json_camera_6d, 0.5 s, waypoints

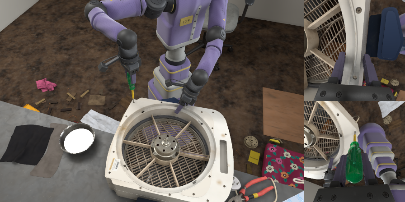R -80 -88 882, 0 62 79, -56 -65 51, 27. L 115 31 1010, -40 69 60, 26 -54 80, 33. Camera 1636, 0 -62 -78
{"right": {"position": [-0.080, -0.088, 0.882], "rotation": [-0.831, 0.435, -0.347, -0.557, -0.654, 0.512], "gripper": 0.027}, "left": {"position": [0.115, 0.031, 1.010], "rotation": [-0.876, -0.481, -0.036, 0.263, -0.539, 0.800], "gripper": 0.033}}

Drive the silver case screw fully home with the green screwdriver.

{"right": {"position": [-0.081, -0.085, 0.886], "rotation": [-0.921, 0.304, -0.244, -0.390, -0.725, 0.568], "gripper": 0.000}, "left": {"position": [0.115, 0.032, 1.006], "rotation": [-0.876, -0.482, -0.033, 0.259, -0.527, 0.810], "gripper": 0.001}}
